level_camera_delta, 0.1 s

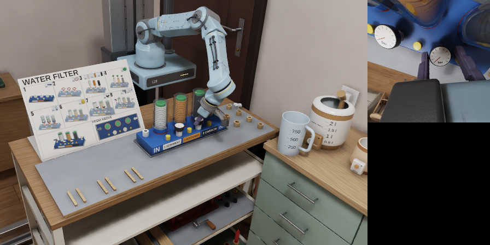R 89 693 1179, -37 91 17, 41 0 91, 47. Base. Camera 1584, 3 51 86, 100 -5 0

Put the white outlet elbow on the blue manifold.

R504472497500499500508 B500500500
